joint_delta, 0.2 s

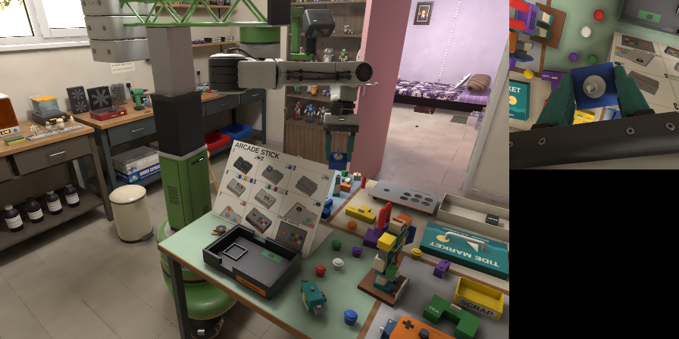R joints 79 97 -88 121 -98 94 115, 688 -177 324, 10 -27 -96, -96 -28 -2, 49. Torso joints 513. Base. Camera 903 -1016 686, -46 78 -43, 86 50 -1

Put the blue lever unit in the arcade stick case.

R601472472558445440378490 B500500500
